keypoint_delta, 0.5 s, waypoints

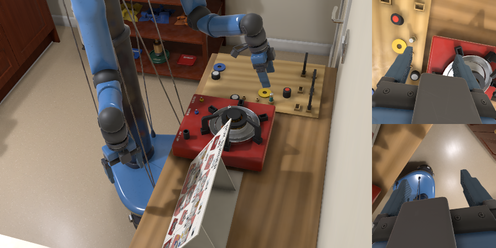R -286 1113 893, 1 100 -5, -84 -2 -55, 94. L 213 1059 1251, 28 95 -10, -30 -1 -95, 76. Base. Camera 1259, -6 71 70, 100 8 0

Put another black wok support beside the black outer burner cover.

R500500500501500501501500501 L658502651443510519443509519 B500500500
